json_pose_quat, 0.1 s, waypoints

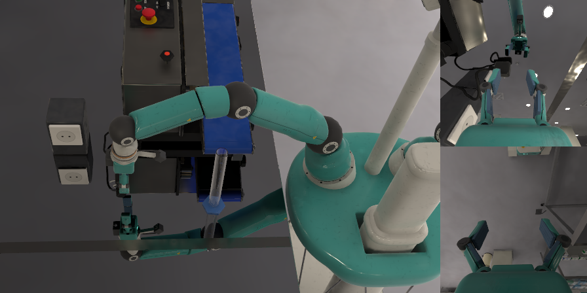R 524 -197 300, 0 0 -100, 0 100 0, 96. L -33 755 73, 7 3 -100, -100 3 -7, 51. Camera -933 682 1380, 61 -12 -78, -7 -99 9
{"right": {"position": [0.524, -0.197, 0.300], "rotation": [0.000, 0.000, -1.000, -0.001], "gripper": 0.096}, "left": {"position": [-0.033, 0.755, 0.073], "rotation": [0.036, -0.698, 0.715, -0.013], "gripper": 0.051}}

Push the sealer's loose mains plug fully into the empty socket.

{"left": {"position": [-0.012, 0.769, 0.071], "rotation": [0.026, -0.713, 0.699, -0.057]}}
